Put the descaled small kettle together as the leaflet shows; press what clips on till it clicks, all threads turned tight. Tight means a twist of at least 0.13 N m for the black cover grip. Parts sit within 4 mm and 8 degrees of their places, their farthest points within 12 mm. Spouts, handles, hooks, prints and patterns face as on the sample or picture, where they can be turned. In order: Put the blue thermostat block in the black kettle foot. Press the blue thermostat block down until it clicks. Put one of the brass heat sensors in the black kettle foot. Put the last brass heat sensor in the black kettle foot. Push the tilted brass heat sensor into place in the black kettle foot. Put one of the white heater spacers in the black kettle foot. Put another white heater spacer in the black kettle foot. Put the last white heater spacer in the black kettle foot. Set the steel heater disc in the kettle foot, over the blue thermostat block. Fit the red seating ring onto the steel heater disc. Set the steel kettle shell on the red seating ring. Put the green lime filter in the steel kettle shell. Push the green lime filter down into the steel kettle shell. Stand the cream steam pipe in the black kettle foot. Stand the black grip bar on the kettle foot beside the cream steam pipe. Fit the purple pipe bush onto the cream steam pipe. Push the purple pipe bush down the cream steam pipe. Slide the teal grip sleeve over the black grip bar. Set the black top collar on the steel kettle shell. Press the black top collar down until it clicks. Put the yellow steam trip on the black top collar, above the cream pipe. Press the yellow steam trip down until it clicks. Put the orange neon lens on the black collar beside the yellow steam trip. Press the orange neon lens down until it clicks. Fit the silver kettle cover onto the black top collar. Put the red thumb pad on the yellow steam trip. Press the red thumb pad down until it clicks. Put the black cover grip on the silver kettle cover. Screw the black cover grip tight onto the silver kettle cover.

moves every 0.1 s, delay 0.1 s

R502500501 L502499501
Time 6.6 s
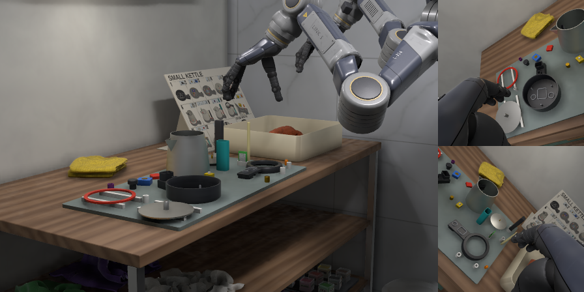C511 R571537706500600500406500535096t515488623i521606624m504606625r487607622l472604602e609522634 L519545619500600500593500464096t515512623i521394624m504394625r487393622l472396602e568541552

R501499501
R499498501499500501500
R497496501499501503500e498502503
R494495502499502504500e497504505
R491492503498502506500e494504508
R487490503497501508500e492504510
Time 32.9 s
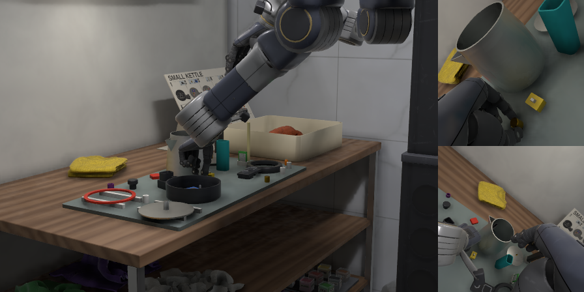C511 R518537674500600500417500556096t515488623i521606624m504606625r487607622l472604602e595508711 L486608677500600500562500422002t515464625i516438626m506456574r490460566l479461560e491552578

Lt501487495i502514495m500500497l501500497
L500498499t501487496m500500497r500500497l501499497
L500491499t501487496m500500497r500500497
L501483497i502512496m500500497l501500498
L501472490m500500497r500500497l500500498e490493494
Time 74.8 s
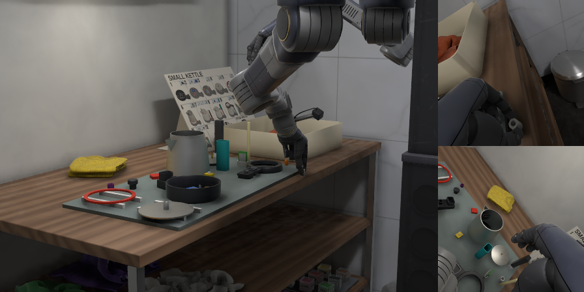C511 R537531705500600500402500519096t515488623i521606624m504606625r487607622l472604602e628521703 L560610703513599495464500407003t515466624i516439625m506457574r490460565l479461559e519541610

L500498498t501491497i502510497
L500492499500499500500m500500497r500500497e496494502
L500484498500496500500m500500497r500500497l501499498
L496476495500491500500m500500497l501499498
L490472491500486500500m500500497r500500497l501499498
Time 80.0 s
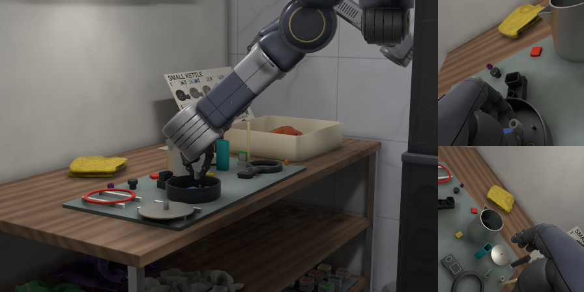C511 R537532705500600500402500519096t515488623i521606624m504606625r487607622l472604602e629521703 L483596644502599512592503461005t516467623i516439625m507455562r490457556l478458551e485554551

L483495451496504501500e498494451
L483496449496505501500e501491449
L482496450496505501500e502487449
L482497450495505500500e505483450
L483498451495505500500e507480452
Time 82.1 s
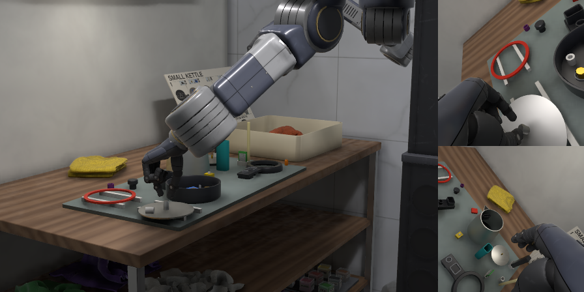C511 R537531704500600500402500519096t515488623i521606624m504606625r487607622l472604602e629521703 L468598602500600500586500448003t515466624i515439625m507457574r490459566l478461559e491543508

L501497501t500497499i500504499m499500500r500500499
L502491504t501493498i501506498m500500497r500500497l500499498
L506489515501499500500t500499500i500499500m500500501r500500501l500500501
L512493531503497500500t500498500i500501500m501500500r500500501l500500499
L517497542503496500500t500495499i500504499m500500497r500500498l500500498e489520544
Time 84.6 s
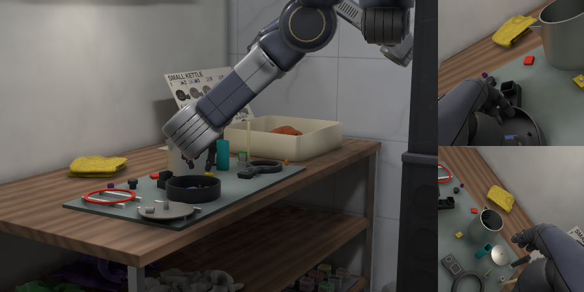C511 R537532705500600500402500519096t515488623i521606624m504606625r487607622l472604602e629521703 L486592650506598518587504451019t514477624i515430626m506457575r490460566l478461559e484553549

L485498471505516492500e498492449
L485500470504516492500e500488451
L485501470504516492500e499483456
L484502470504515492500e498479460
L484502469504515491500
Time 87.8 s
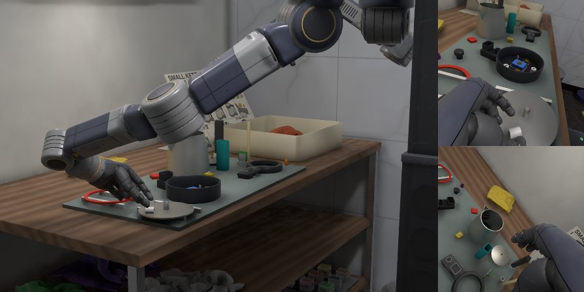C511 R537531704500600500402500519096t515488623i521606624m504606625r487607622l472604602e629521703 L458601595571571496494500400016t515476624i515432625m506457574r490460566l478461559e478542532

L501510499t500498500i500501500r500500501
L501510499t500495499i500504499m500500498r500500499l500500499
L501508499t500501500i500501500m499500500r500500499l500500501
L501504499t500497500i500504500m500500499r500500499l500500499
Lt500501501i500498501m500500501r500500501l500500501
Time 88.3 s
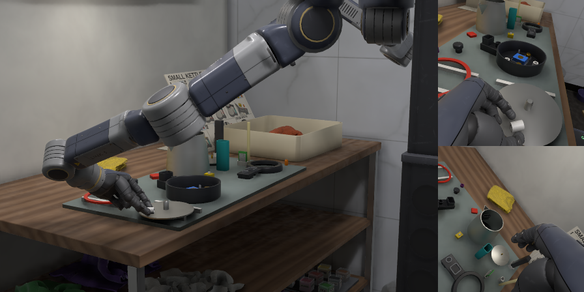C511 R537531704500600500402500519096t515488623i521606624m504606625r487607622l472604602e629521703 L458605595571570496494501400011t515472624i515436625m506456573r490460565l479461559e478543535

Lt500495499i500503499m500500499r500500499l500500499
L501500499t500501501i500496501m500500501r500500501l500500501
Li499496501
Lt500503501i499495501r500500501
Lt500495500i500503501
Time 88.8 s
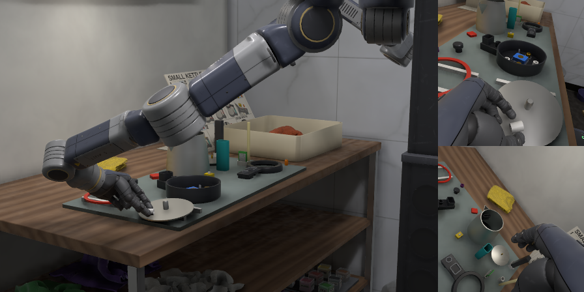C511 R537531704500600500402500519096t515488623i521606624m504606625r487607622l472604602e629521703 L458606595571571496494501400012t515472625i515435625m506456574r490460566l479461560e478543535

Li500504500
Lt500495500i500505500
Lt500495499i500505499r500500499l500500499
L501497499500501501500t500491497i501509497m500500497r500500497l500500497
L501491500500502502500t500499500i500501500m499500500r499500500l501500500
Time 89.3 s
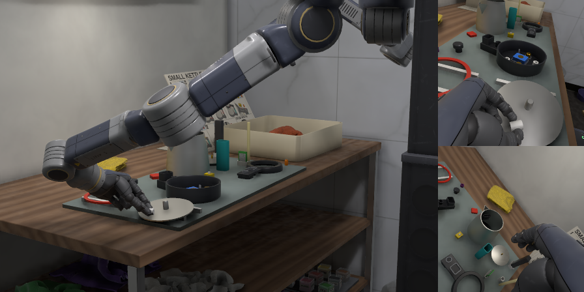C511 R537531704500600500402500519096t515488623i521606624m504606625r487607622l472604602e629521703 L458605595570571496493500400002t515465624i516441625m506456573r490460565l478461559e478543534

L501483500501504504500t500501500m500500501r500500501e496491492
L502477500502508508500i500499501l500500502
L503475501503512512500i500499500
L504476503504513513500
L506480506505513513500
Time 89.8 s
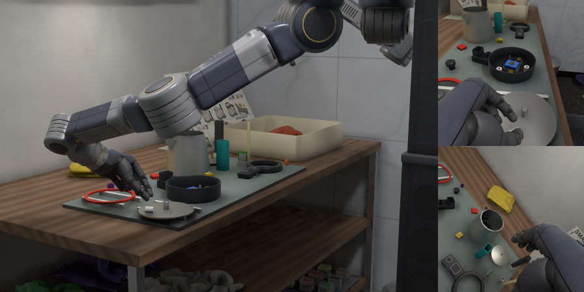C511 R537531704500600500402500519096t515488623i521606624m504606625r487607622l472604602e629521703 L458595595556582488477502403003t515466624i516440625m506456574r490460566l478461560e477537528

L508486511507513512500
L510492515509513510500e499496500
L512497518511512509500
L513500519512512509500
L513501520512512509500
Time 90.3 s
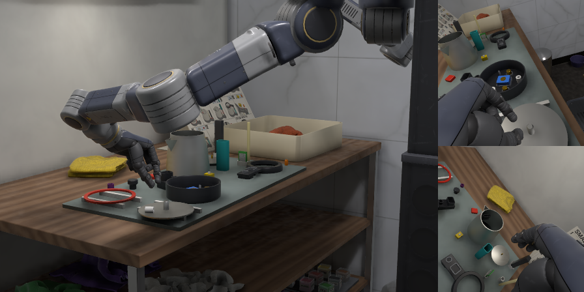C511 R537531704500600500402500519096t515488623i521606624m504606625r487607622l472604602e629521703 L462591604536593493453511412003t515466624i516440625m506456574r490460566l478461560e476537528

L513501520512512509500
L514502520512512509500
L513502520512512509500e501505506
L513502520513512509500e501505507
L513502520513512509500e502506507
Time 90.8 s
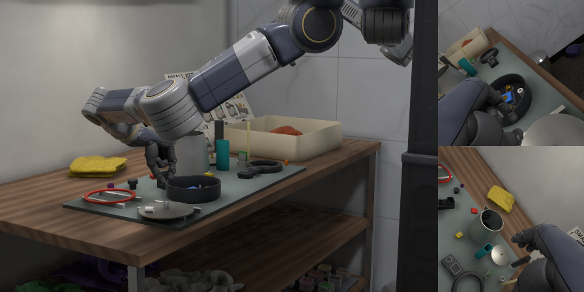C511 R537531704500600500402500519096t515488623i521606624m504606625r487607622l472604602e629521703 L469593616519598509432520430003t515466624i516440625m506456574r490460566l478461560e477541531

L513502519512511509500
L513502519512511509500
L513503519512512509500
L513503519512512509500
L512503519512512509500
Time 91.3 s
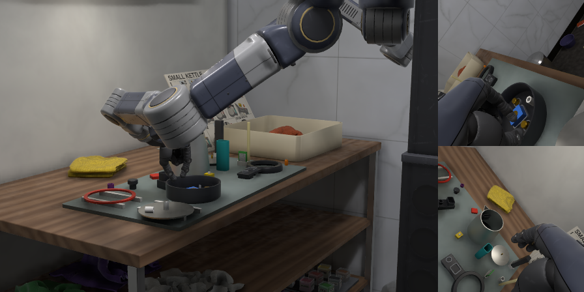C511 R537531705500600500402500519096t515488623i521606624m504606625r487607622l472604602e629521703 L475594628507596528415520452003t515466624i516440625m506456574r490460566l478461560e479545536

L512502520512512508500e501504511
L512503519512512508500e500503511
L512503519512512509500
L512503519512512509500
L512503519512512509500
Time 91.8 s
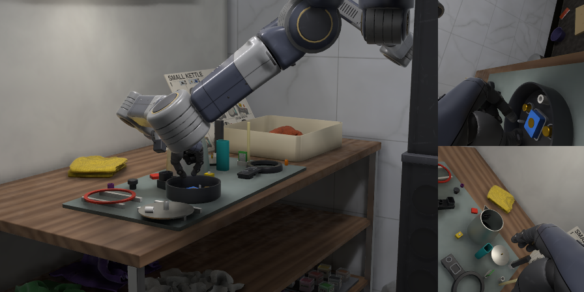C511 R537531705500600500402500519096t515488623i521606624m504606625r487607622l472604602e629521703 L481596640500587549404513477003t515466624i516440625m506456574r490460566l478461560e480548542

L512503519512512509500
L511505518512511509500
L509509515513511507500
L507512510511511505500
L504513505508508503500e503503508
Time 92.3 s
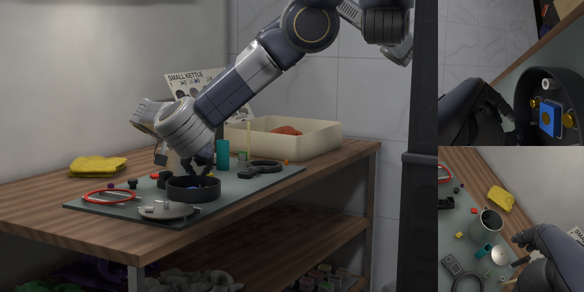C511 R537531705500600500402500519096t515488623i521606624m504606625r487607622l472604602e629521703 L486600650502574567400502501003t515466624i516440625m506456574r490460566l478461560e483552548

L502510501505504501500
hold
hold
L500499499
hold
L500497499t500508500i499492500
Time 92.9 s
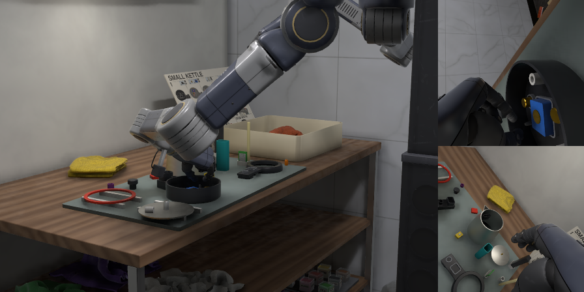C511 R537531705500600500402500519096t515488623i521606624m504606625r487607622l472604602e629521703 L487602651503572570400501504003t515466624i516440625m506456574r490460566l478461560e483553549

L501491499498499500500t500511500i499489500
L501484499495496500500
L501480499491491499500
L500480497488488498500
L497483493487488496500
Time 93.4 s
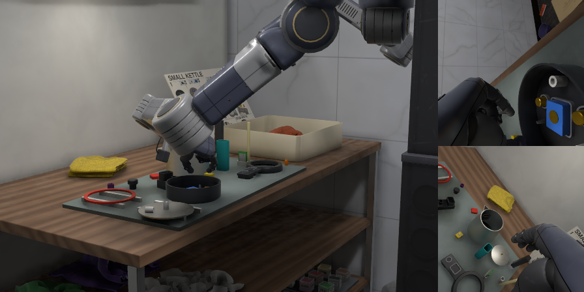C511 R537531705500600500402500519096t515488623i521606624m504606625r487607622l472604602e629521703 L486595651497580560400502492019t515477624i515430625m506456574r490460566l478461560e480549548

L494489488488488493500e492488495
L491495483489489491500
L490499481489489490500
L489500480489489490500
L489499480489489490500
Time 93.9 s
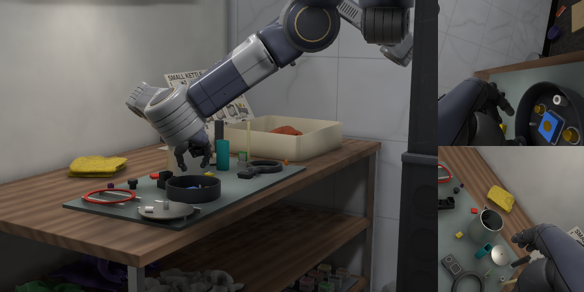C511 R537531705500600500402500519096t515488623i521606624m504606625r487607622l472604602e629521703 L482592642500592540406513470019t515477624i515429625m506456574r490460566l478461560e478545544

L489499480489489490500
L489500480489489490500e497495492
L489500480489489490500e497494492
L489500480489489490500e498495493
L489500480489489490500e499496494
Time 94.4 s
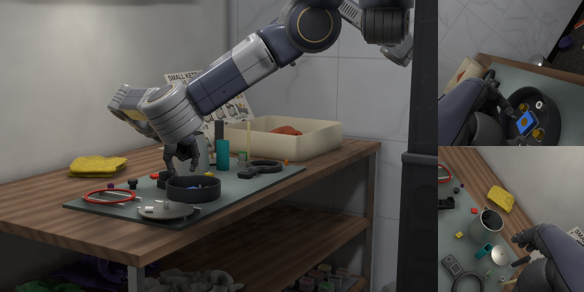C511 R537531705500600500402500519096t515488623i521606624m504606625r487607622l472604602e629521703 L476593630512597521418522447019t515477624i515429625m506456574r490460566l478461560e477543539

L489501480489489490500e499496494
L489501480489489490500
L488500480490489490500
L489500480489489490500
L489501480489489490500
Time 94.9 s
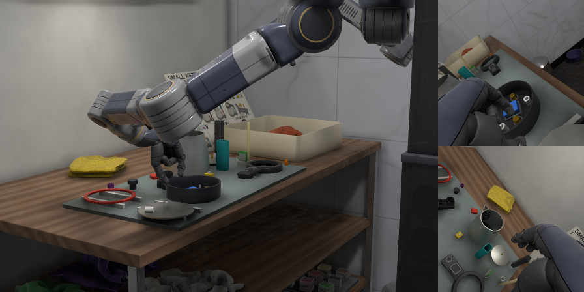C511 R537531704500600500402500519096t515488623i521606624m504606625r487607622l472604602e629521703 L470593619528596505436523426019t515477624i515429625m506456574r490460566l478461560e477541536

L489501480489489491500
L488501480489489491500e498494496
L488501480489489490500e497493497
L489501480489489490500e498495498
L489501480489489490500e499496499
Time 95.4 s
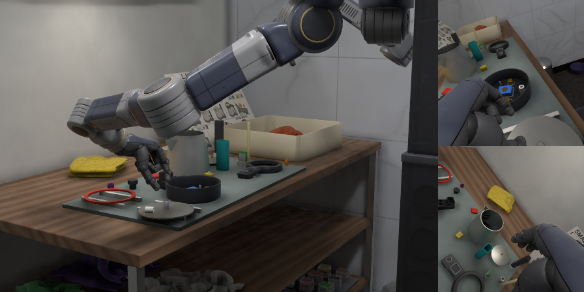C511 R537531704500600500402500519096t515488623i521606624m504606625r487607622l472604602e629521703 L464594608545589494458515411019t515477624i515429625m506456574r490460566l478461560e476539533

L489501479489489490500e498496499
L489502479489489490500e498497500
L489504481490489490500e499498502
L491508484491489490500
L494511487493490491500
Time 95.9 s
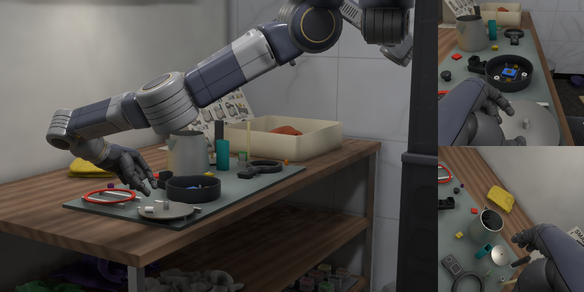C511 R537531704500600500402500519096t515488623i521606624m504606625r487607622l472604602e629521703 L458596598564576489480503402019t515477624i515429625m506456574r490460566l478461560e475538533

L497512493496493493500
L500509497498496496500
L501504499
hold
L501499500500500500500
